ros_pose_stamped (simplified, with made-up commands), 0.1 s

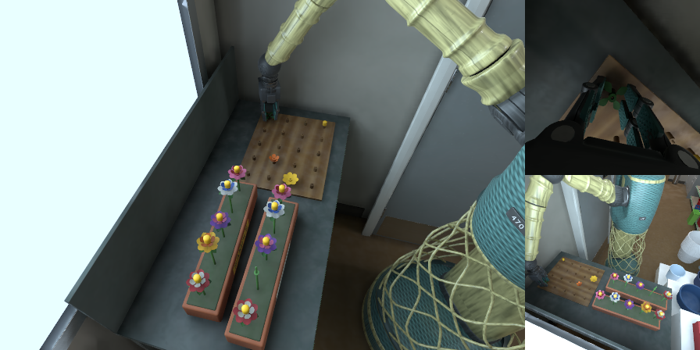R 560 -792 38, 0 -1 -100, -100 8 0, 33. Base. Camera 808 222 912, -13 -62 -78, -97 22 -2
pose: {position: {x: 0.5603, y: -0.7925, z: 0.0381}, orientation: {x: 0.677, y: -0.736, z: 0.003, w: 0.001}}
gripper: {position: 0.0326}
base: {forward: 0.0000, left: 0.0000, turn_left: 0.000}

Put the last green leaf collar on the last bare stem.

pose: {position: {x: 0.5602, y: -0.7924, z: 0.0399}, orientation: {x: 0.677, y: -0.736, z: 0.003, w: 0.002}}
gripper: {position: 0.0291}
base: {forward: -0.0001, left: 0.0000, turn_left: 0.000}
